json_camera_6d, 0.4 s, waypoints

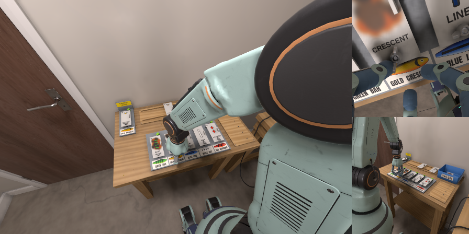R 6 177 614, 0 64 77, 80 46 -39, 34, tips 0 -30 149, 20 11 147, -20 11 147. Base. Head -16 50. Camera 621, 0 -64 -77
{"arm": {"position": [0.006, 0.177, 0.614], "rotation": [0.605, -0.612, 0.509, 0.796, 0.465, -0.387], "gripper": 0.034, "thumb": [0.000, -0.030, 0.149], "index": [0.020, 0.011, 0.147], "middle": [-0.020, 0.011, 0.147]}, "base": [0.000, 0.000, 0.000], "head": [-0.279, 0.872]}

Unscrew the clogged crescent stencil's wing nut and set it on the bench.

{"arm": {"position": [0.026, 0.167, 0.622], "rotation": [0.605, -0.611, 0.510, 0.796, 0.463, -0.389], "gripper": 0.029, "thumb": [0.000, -0.022, 0.147], "index": [0.020, 0.012, 0.147], "middle": [-0.019, 0.011, 0.147]}, "base": [0.000, 0.000, 0.000], "head": [-0.281, 0.870]}
